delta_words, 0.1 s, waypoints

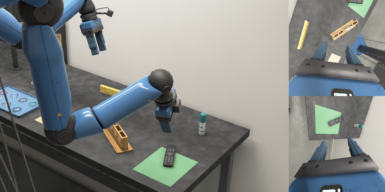R 97 814 1382, 17 86 48, 22 -51 83, 68. L -172 743 1810, 27 94 -23, -34 -13 -93, 60. Camera 1073, 1 47 89, 100 -2 0

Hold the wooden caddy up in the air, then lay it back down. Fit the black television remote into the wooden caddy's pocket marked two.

R right 2 up 8 away 16 tipaway 1 ccw 27 tipright 17 L right 12 down 8 near 6 tipnear 2 cw 17 tipright 6
